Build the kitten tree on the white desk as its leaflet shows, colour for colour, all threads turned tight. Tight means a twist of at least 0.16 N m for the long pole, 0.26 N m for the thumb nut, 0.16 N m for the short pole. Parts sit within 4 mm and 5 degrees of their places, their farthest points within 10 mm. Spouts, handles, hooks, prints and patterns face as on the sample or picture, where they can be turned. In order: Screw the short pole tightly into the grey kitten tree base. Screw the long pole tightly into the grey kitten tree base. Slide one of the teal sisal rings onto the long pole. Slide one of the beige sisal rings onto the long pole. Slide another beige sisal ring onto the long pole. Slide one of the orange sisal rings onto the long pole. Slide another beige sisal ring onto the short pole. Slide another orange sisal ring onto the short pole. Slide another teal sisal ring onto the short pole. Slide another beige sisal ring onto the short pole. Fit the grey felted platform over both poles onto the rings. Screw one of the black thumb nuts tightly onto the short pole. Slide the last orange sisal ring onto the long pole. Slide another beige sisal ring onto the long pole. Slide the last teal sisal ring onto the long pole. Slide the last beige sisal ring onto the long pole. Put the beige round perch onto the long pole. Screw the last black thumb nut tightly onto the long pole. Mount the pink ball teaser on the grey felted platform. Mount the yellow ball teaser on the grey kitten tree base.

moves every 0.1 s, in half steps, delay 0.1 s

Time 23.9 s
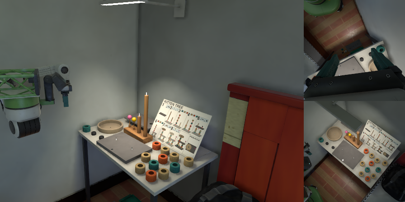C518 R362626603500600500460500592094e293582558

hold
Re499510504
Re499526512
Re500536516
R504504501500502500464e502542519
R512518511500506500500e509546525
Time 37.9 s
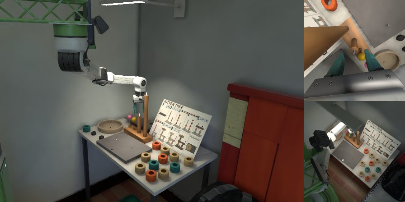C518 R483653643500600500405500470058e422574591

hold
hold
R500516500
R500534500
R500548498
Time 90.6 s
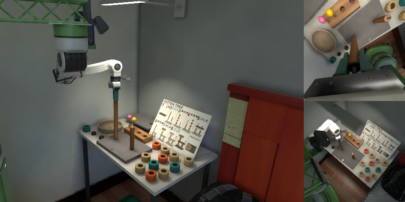C518 R442621619500600500529500404029e369572582

R500502500500606500500e494470509
R500502500500608500500
R498502500500608500500
R500502500500606500500e496474507
R500502500500606500500
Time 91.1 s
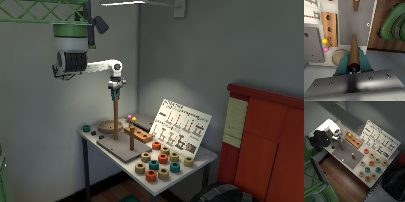C518 R442621619500600500439500421029e368566583

R500502500500608500500
R500502500500608500500e497478505
R500502500500608500500
R500502500500608500500
R500502500500608500500e497482503
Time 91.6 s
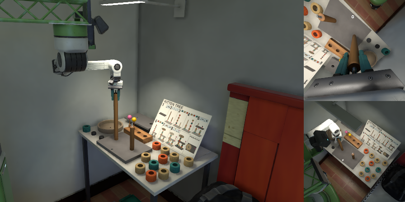C518 R442621619500600500400500506029e367559585

R500502500500608500500
R500502500500608500500e499482504
R500502500500608500500
R500502500500608500500e499482504
R500502500500608500500
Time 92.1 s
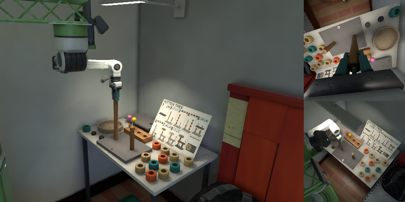C518 R442621619500600500449500586029e367555586

R500502500500608500500
R500502500500608500500e500488502
R500502500500608500500
R500502500500608500500e500486502
R500502500500606500500
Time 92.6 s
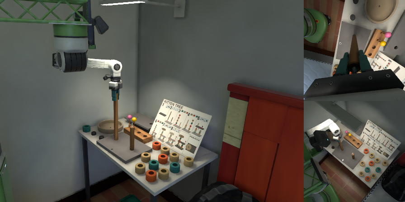C518 R442621619500600500543500590029e367551587

R500502500500606500500
R500502500500608500500e500488502
R500502500500608500500
R500502500500608500500
R500502500500608500500e502490502
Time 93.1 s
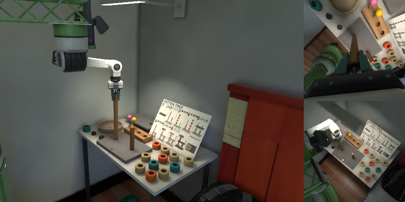C518 R442621619500600500599500516029e367548587

R500502500500608500500
R500502500500608500500
R500502500500600500500e503490503
R500502500500564500500
R500502500500526500500
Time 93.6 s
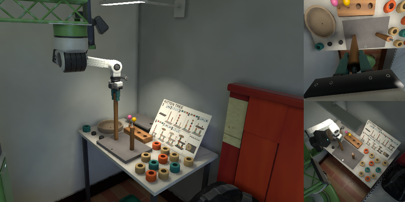C518 R442621619500600500572500431029e367546588

hold
hold
R500502500500498500516
hold
hold
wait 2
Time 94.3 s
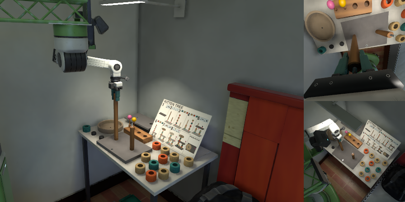C518 R442621619500600500569500427037e368545588

R500498498500500500500
R500498500500494500500
R500498500500456500500
R498500500500416500500
R498500498500396500500e497508497
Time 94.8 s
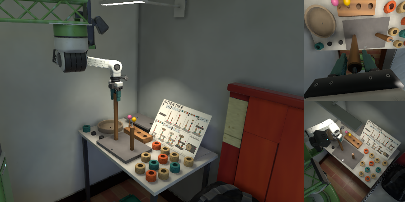C518 R442621619500600500582500443045e368546588

R500500500500394500500
R502498500500394500500
R500500500500392500500e502506500
R500500498500392500500
R500498498500392500500
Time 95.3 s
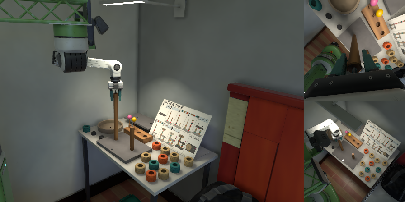C518 R442621619500600500593500536045e367548587

R500498500500392500500
R500500500500392500500e500508498
R500500500500394500500
R500500500500394500500
R500500500500392500500e500514498
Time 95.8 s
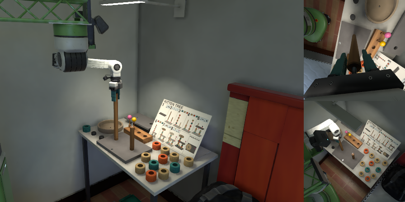C518 R442621619500600500523500597045e367551587

R500500500500392500500
R500498500500392500500e500510498
R500500500500392500500
R498500500500392500500
R498500498498394500500e499518496
